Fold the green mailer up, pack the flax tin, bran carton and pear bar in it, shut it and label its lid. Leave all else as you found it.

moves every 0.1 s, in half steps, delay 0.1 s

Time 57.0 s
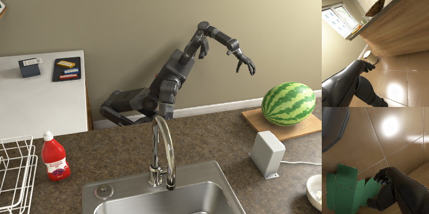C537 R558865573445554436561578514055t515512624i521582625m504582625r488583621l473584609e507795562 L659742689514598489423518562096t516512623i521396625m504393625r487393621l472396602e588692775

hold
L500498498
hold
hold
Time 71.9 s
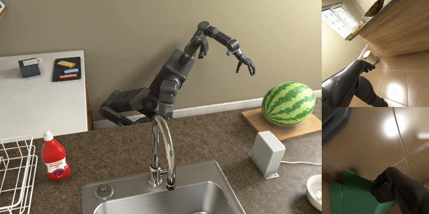C537 R542900565441555441558580516000t516540623i521552625m503551624r487549621l472549610e507799569 L659743689514598489424518562096t516512623i521396625m504393625r487393621l472396602e589692775

R528442501506504503500
R530442501506502503500
R532442501504502504500
R532440501507502505500
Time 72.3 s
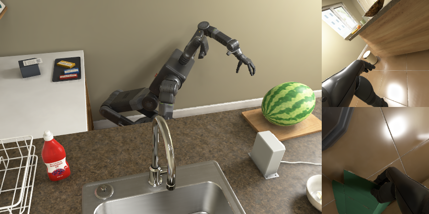C537 R548889566438556445556581519000t516540623i521552625m503550624r487548621l472549610e507797564 L659743689514598489424518562096t516512623i521396625m504393625r487393621l472396602e589692775

R530442503506502503500
R530442503508502503500
R530442503508502501500t504533483i498478489r501496498
R532442503508502501500
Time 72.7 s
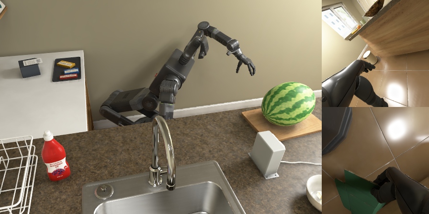C537 R554878567436557449555581522000t516539623i521552625m503550624r487548621l472549610e509794560 L659743689514598489424518562096t516512623i521396625m504393625r487393621l472396602e589692775

R531442505508502501500
R533440505510502501500
R531442505510500501500
R531442505510500499500
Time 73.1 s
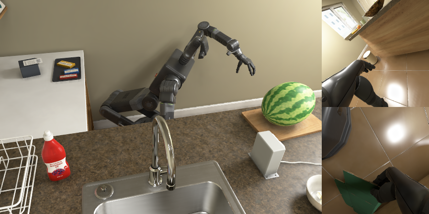C537 R560866568436561453555579527000t516539624i522551625m503550624r488548621l472549610e511793557 L659743689514598489424518562096t516512623i521396625m504393625r487393621l472396602e589692775

R531442505510500499500t503534482m501495498
R531442505510502499500
R527450505510502501500
R514470503
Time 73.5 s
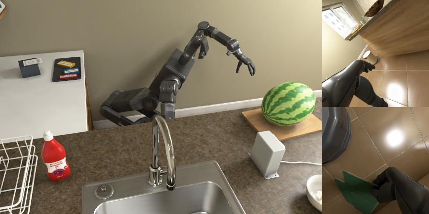C537 R567856569436564458556577532000t515539624i522551625m504550624r487549621l472549610e514791555 L659743689514598489424518562096t516512623i521396625m504393625r487393621l472396602e589692775

R506488501502500500500
hold
hold
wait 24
R513474507506500497500
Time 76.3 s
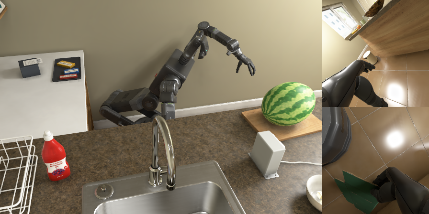C537 R568853569436565459555576534000t515539624i522551625m504550624r487549621l472549610e515790554 L659743689514598489424518562096t516512623i521396625m504393625r487393621l472396602e589692775

R527452513511500493500
R540438516517500490500
R540438516517500490500e523490488
R540436516517500492500
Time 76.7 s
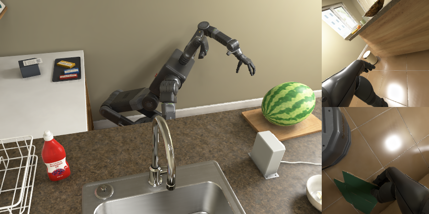C537 R573847572438570464558572539000t515539624i522551625m504551624r487549621l472549610e517790553 L659743689514598489424518562096t516512623i521396625m504393625r487393621l472396602e589692775

R538438516517500492500
R538438518519500492500
R538438518519500490500
R536438521517500490500
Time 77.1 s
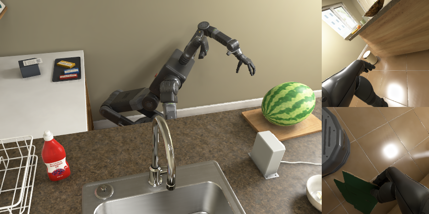C537 R581835575442577473562563547000t515539624i522551625m504551624r487549621l472549610e522788551 L659743689514598489424518562096t516512623i521396625m504393625r487393621l472396602e589692775

R534438521517500490500e529482485
R532440523519500490500e529478483
R534438523521500490500e528474479
R533438525521500490500e529476483
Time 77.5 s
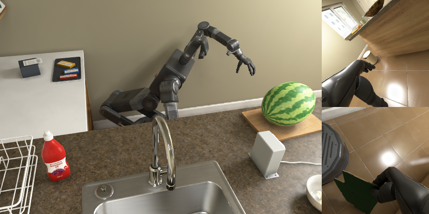C537 R588823580448584483566552554000t515539624i522551625m504551624r487549621l472549610e527785549 L659743689514598489424518562096t516512623i521396625m504393625r487393621l472396602e589692775

R530442523519500492500e527482489
R519460514514500495500
hold
R500496500
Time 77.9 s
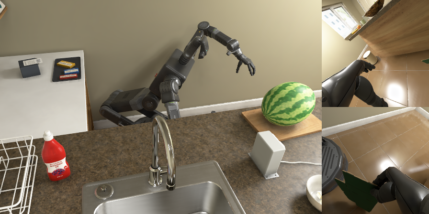C537 R594813585453588494568541561000t515539624i522551625m504551624r487549621l472549610e532782547 L659743689514598489424518562096t516512623i521396625m504393625r487393621l472396602e589692775

hold
hold
hold
hold
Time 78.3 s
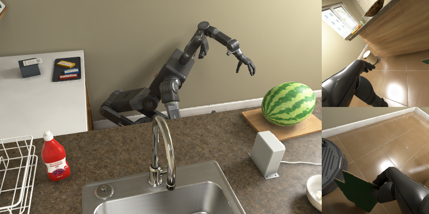C537 R594813585453588494568540561000t515539624i522551625m504551624r487549621l472549610e532782547 L659743689514598489424518562096t516512623i521396625m504393625r487393621l472396602e589692775

Rt502534482i497478488m501495498r501494497
R498492500 L496490500
R500480500500500498500e498480500 L496478500e497474494
R500466498e496460502 L496464500500500498500e493452493
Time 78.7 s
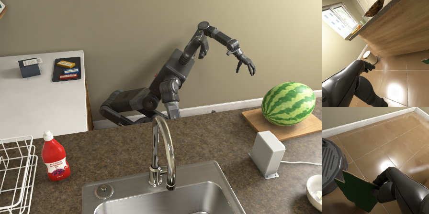C537 R594813585453588494568540561000t515539624i521551625m504551624r487549621l472549610e532782547 L659743689514598489424518562096t516512623i521396625m504393625r487393621l472396602e589692775

R500456498e493442507 L494454501e493434491
R498452500498502498500e493436511 L494450501500498498500e493426489
R500444502e495432511 L498444500e493422487
R500440500e497432510 L498440500500500498500e493422487
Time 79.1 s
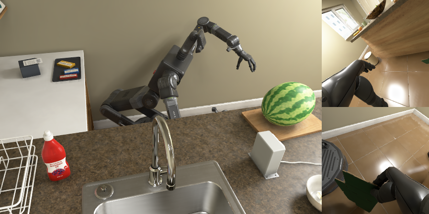C537 R595805585454589494569540560000t515539624i521551625m504550624r487549621l472549610e530772548 L658734690515598489424519562096t516512623i521396625m504393625r487393621l472396602e586681774

R500442500e497434510 L498442500e493426487
R498448500e495436513 L498448500e495430488
R498452500e493438513 L498452500e497432488
R500454500e493438513 L498452500e497436488
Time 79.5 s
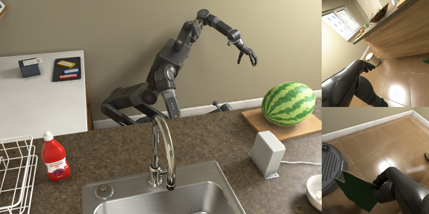C537 R595794585454589494569540560000t515539624i521551625m504550624r487549621l472549610e529759550 L658723690515598489424519562096t516512623i521396625m504393625r487393621l472396602e585666772

R500452500e495438513 L498450500e497436488
R498454500e495440513 L498454500e497438488
R498452500e495442513 L498454500e497440488
R498454500e495444515 L500456500e499444488
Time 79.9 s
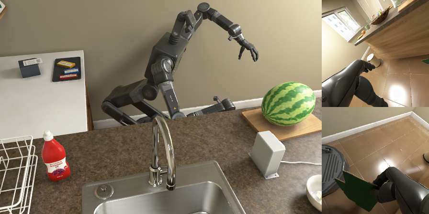C537 R595785585454589494569540560000t515539624i521551625m504550624r487549621l472549610e528746552 L658714690516598489424519562096t516512623i521396625m504393625r487393621l472396602e583653770

R498452500e495442515 L500452498e499444490
R498452500e497440514 L498452500e497444490
R498452500m500496499e497440512 L498450498500500500500e497446490
R500454500e497444514 L498454500e499448490
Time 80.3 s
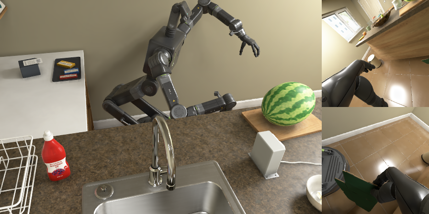C537 R595776585454589494569540560000t515539624i521551625m504550624r487549621l472549610e527735555 L658705690515598489424519562096t516512623i521396625m504393625r487393621l472396602e583642768

R500456498e497444514 L500456500e499450490
R498452500e499444512 L500454500e497450492
R498452500e499446512 L498454498e497452492
R498456500e499448512 L498456498e499454492
